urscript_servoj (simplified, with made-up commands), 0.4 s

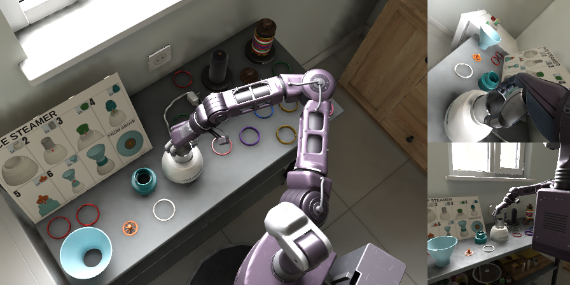R joints 121 69 -124 121 100 -44 -8, 438 -186 142, 3 -2 -100, 58 81 0, 49, tips 13 8 105, 20 69 105, 5 70 106, -8 36 47, -18 35 43. Torso joints 611. Base. Camera 167 222 1306, 16 -37 -91, -84 -53 7
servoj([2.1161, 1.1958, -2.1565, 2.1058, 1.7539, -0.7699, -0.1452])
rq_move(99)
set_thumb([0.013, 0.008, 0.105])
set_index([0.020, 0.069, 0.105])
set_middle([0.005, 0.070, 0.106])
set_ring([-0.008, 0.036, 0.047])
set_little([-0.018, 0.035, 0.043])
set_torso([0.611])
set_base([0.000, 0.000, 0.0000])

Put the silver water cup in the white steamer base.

servoj([2.0064, 1.1992, -2.1430, 2.1076, 1.6645, -0.7092, -0.1264])
rq_move(146)
set_thumb([0.014, 0.021, 0.104])
set_index([0.019, 0.063, 0.105])
set_middle([0.005, 0.063, 0.105])
set_base([0.000, 0.000, 0.0001])
